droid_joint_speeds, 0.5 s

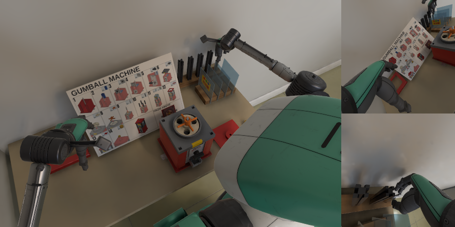R joints 76 43 -62 63 39 -71 58, 694 -388 113, 1 0 -100, 80 -60 1, 26, tips 15 27 124, 23 68 125, 6 67 126, -10 40 66, -21 40 59. L joints 119 92 -85 125 97 -74 11, 431 300 316, 0 0 -100, -91 42 0, 96, tips 15 16 121, 21 -108 123, 4 -110 123, -13 -111 119, -28 -108 100. Torso joints 207. Base. Camera 58 255 925, 48 -29 -83, -50 -86 1

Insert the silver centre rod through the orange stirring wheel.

[-0.06, -0.02, -0.01, -0.04, -0.03, 0.08, 0.03, 0.72, 0.000, 0.000, 0.000, 0.000, 0.000, 0.000, 0.000, 0.000, -0.002, 0.000, 0.000, 0.000, 0.000, 0.000, 0.000, 0.00, 0.00, 0.00, 0.00, 0.00, 0.00, 0.00, 0.00, 0.000, 0.000, 0.000, 0.000, 0.000, 0.000, 0.000, 0.000, 0.000, 0.000, 0.000, 0.000, 0.000, 0.000, 0.000, 0.000, 0.000, 0.000, 0.000]
